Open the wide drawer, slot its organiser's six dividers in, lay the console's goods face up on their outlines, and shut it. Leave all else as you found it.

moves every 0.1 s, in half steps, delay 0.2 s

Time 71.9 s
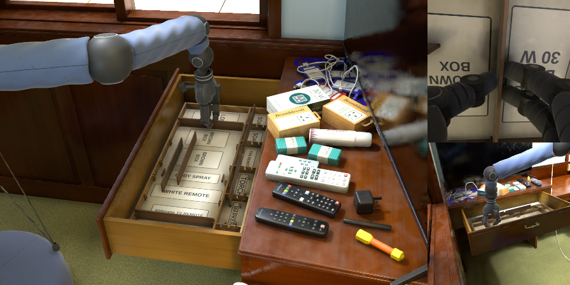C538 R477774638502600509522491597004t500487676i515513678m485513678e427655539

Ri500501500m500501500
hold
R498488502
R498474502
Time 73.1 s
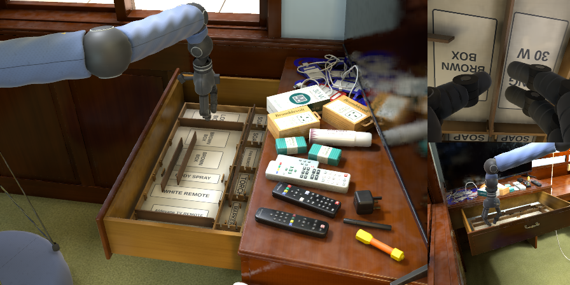C538 R477764636501599511511490599016t500480676i515519678m485519678e427648534

R487498465503464505500
R485500464505464505500
R486500467505464503500
R487500465504464503500
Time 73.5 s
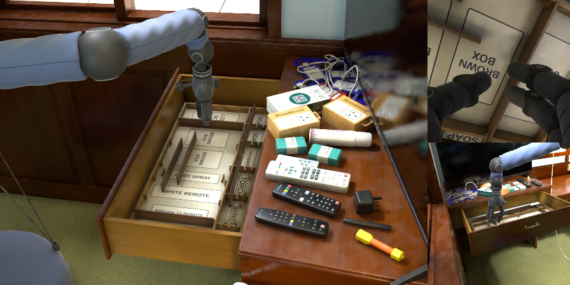C538 R474764629495599513486487598016t500480676i515519678m485519678e426645527

R487498465504466503500
R487498465503466505500
R486498467503464505500
R486498467504464503500e498486491
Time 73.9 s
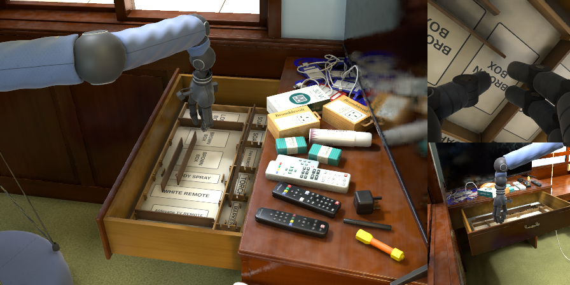C538 R471764620489598515459482589016t500480676i515519678m485519678e426643518

R487500465504464503500e498486491
R487498465504464503500e498488491
R484500466503466505500e498488491
R486498467504466503500e498490498
